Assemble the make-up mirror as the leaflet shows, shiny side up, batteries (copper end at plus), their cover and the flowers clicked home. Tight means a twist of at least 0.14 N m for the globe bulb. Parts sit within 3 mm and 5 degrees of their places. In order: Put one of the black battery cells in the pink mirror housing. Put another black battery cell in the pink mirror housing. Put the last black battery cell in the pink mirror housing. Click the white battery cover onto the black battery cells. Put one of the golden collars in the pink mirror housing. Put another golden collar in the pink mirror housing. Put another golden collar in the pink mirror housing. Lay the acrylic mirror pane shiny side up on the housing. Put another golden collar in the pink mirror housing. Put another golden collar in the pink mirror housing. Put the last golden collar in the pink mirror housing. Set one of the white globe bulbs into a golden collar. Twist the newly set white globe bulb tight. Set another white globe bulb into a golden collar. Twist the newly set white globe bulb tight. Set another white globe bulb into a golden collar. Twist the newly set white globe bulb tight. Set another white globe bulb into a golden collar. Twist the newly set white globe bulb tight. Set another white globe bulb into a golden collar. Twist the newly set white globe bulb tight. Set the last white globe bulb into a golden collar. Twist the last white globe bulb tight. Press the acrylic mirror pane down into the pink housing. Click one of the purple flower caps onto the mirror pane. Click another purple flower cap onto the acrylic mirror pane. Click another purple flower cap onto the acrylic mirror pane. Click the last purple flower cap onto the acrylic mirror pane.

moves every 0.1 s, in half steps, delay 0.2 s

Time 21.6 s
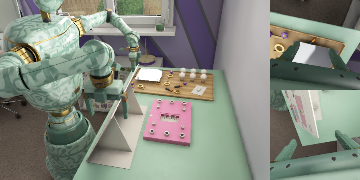C532 R472606381500600500598500479110e401561365 L491656567500600500529500596084e449574620

L496552499
L500552500
L504540499500502500500
L510522497
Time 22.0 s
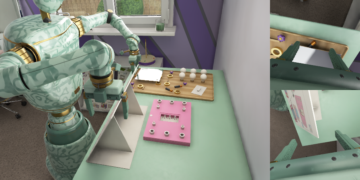C532 R472606381500600500598500479110e401561365 L490662567500600500531500595084e450576619

L515510492
L522502493
L524498491
L524498491
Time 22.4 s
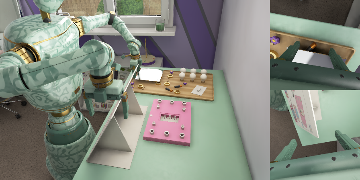C532 R472606381500600500598500479110e401561365 L492669566499600500532500595084e454578616

L523498493
L519496494
L508482496501498498500
L494468500501488498500
